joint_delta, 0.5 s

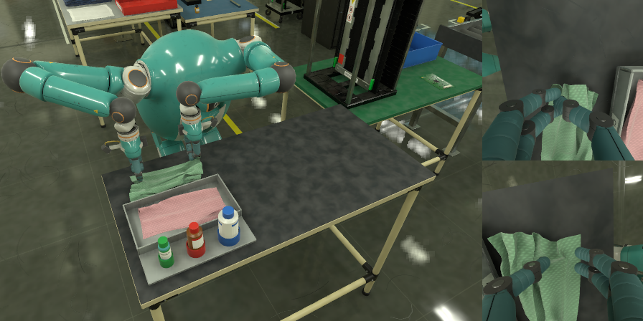R joints 81 120 -47 142 109 -75 -119, 325 -329 37, -1 1 -100, -98 19 1, 33, tips 0 -26 145, 12 25 147, -12 24 146. L joints 132 18 -74 92 -80 91 94, 366 -149 57, -2 0 -100, 99 -15 -2, 0, tips 0 -3 143, 12 -10 144, -12 -1 146. Torso joints 323. Base. Camera 1188 -483 798, -64 40 -66, 52 85 1

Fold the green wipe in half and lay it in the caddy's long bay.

R490483497497480504511508t500496500i500504499m500505500 L500500500500500500500501t500490494i500504499m500512495 B500500500
